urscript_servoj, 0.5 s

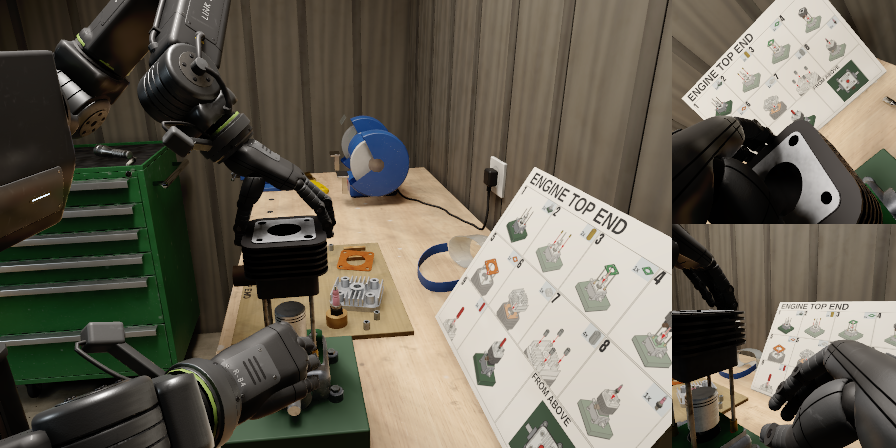R joints 35 55 -47 106 118 -35 -15, 482 -99 175, -18 76 -63, 79 49 36, 11, tips 13 27 105, 18 51 105, 3 51 105, -10 52 102, -23 53 92. L joints 136 13 -129 123 81 -63 121, 456 42 245, 0 0 -100, -96 -26 0, 81, tips 13 9 103, 18 -96 99, 4 -96 102, -11 -96 99, -24 -90 84. Torso joints 810. Base. Camera 625 -479 462, -18 92 -35, 98 18 -4
servoj([0.6156, 0.9570, -0.8150, 1.8567, 2.0628, -0.6183, -0.2546]) # right
rq_move(221) # right
set_thumb([0.013, 0.027, 0.105]) # right
set_index([0.018, 0.051, 0.105]) # right
set_middle([0.003, 0.051, 0.105]) # right
set_ring([-0.010, 0.052, 0.102]) # right
set_little([-0.023, 0.053, 0.092]) # right
servoj([2.3705, 0.2312, -2.2445, 2.1383, 1.4128, -1.0998, 2.1040]) # left
rq_move(0) # left
set_thumb([0.013, 0.009, 0.103]) # left
set_index([0.018, -0.096, 0.099]) # left
set_middle([0.004, -0.096, 0.102]) # left
set_ring([-0.011, -0.096, 0.099]) # left
set_little([-0.024, -0.090, 0.084]) # left
set_torso([0.810])
set_base([0.000, 0.000, 0.0000])

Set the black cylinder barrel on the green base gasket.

servoj([0.6133, 0.9583, -0.8143, 1.8588, 2.0632, -0.6170, -0.2565]) # right
set_index([0.018, 0.051, 0.106]) # right
set_ring([-0.010, 0.051, 0.102]) # right
set_little([-0.023, 0.054, 0.092]) # right
servoj([2.3234, 0.2325, -2.2380, 2.1420, 1.3675, -1.1207, 2.1332]) # left
rq_move(10) # left
set_thumb([0.012, -0.034, 0.101]) # left
set_index([0.018, -0.073, 0.104]) # left
set_middle([0.004, -0.077, 0.104]) # left
set_ring([-0.010, -0.086, 0.102]) # left
set_base([0.000, 0.000, -0.0002])
